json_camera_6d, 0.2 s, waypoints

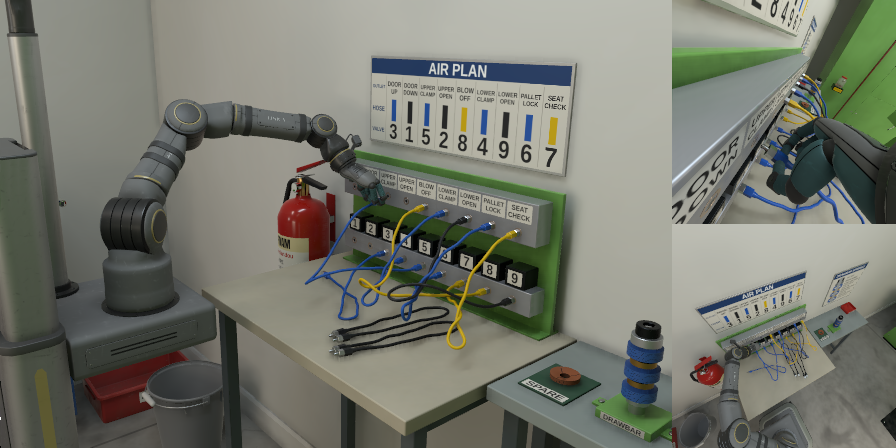R 94 -42 1517, 33 82 46, 55 23 -80, 3, tips 16 28 90, 17 48 91, 6 38 52. Base. Camera 1426, 0 -96 -28
{"arm": {"position": [0.094, -0.042, 1.517], "rotation": [0.769, -0.516, 0.377, 0.549, 0.232, -0.803], "gripper": 0.003, "thumb": [0.016, 0.028, 0.090], "index": [0.017, 0.048, 0.091], "middle": [0.006, 0.038, 0.052]}, "base": [0.000, 0.000, 0.000]}

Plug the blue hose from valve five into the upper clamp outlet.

{"arm": {"position": [0.099, -0.040, 1.521], "rotation": [0.788, -0.529, 0.317, 0.497, 0.241, -0.834], "gripper": 0.000, "thumb": [0.017, 0.038, 0.085], "index": [0.018, 0.037, 0.084], "middle": [0.006, 0.039, 0.052]}, "base": [0.000, 0.000, 0.000]}
